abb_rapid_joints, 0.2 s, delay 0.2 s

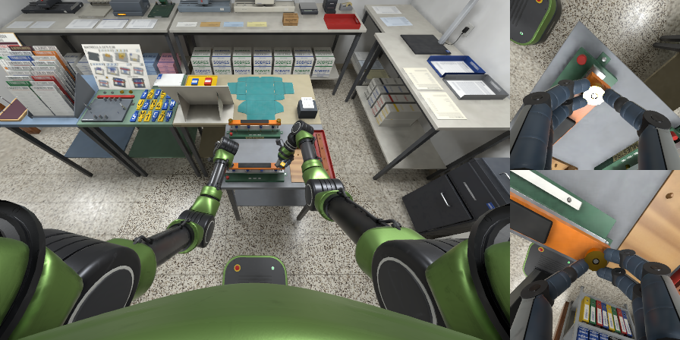R joints -2 34 49 33 -105 59, 622 -149 121, 1 0 -100, 57 -82 1, 12, tips 0 -16 144, 12 18 146, -12 8 144. L joints -12 18 75 -31 -67 -126, 625 158 121, 0 -1 -100, 81 59 0, 16, tips 0 18 144, 12 -14 145, -12 -16 145. Torso joints 832. Base. Camera 104 0 961, 50 0 -87, 1 -100 0
T_ROB_R: MoveAbsJ [-1.5,33.9,49.5,33.5,-104.8,58.9], vmax, fine, tool0;
T_ROB_R: g_MoveTo 12.5;
T_ROB_R: Set_thumb [0.0,-16.2,144.1];
T_ROB_R: Set_index [11.5,18.3,145.8];
T_ROB_R: Set_middle [-11.5,8.4,144.4];
T_ROB_L: MoveAbsJ [-12.0,17.7,75.0,-31.1,-66.6,-125.9], vmax, fine, tool0;
T_ROB_L: g_MoveTo 15.7;
T_ROB_L: Set_thumb [0.0,17.9,144.1];
T_ROB_L: Set_index [11.5,-14.2,145.3];
T_ROB_L: Set_middle [-11.5,-15.6,145.4];
Set_torso [832.5];
Set_base [0.0,0.0,0.0];

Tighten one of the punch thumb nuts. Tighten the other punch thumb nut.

T_ROB_R: MoveAbsJ [-1.0,31.8,53.2,36.6,-100.7,66.9], vmax, fine, tool0;
T_ROB_R: g_MoveTo 16.3;
T_ROB_R: Set_thumb [0.0,-19.1,144.5];
T_ROB_R: Set_index [11.5,20.7,146.0];
T_ROB_R: Set_middle [-11.5,11.3,144.8];
T_ROB_L: MoveAbsJ [-11.9,17.5,76.1,-30.5,-66.9,-127.5], vmax, fine, tool0;
T_ROB_L: g_MoveTo 19.6;
T_ROB_L: Set_thumb [0.0,20.9,144.5];
T_ROB_L: Set_index [11.5,-17.4,145.5];
T_ROB_L: Set_middle [-11.5,-18.0,145.6];
Set_base [0.1,0.0,0.0];
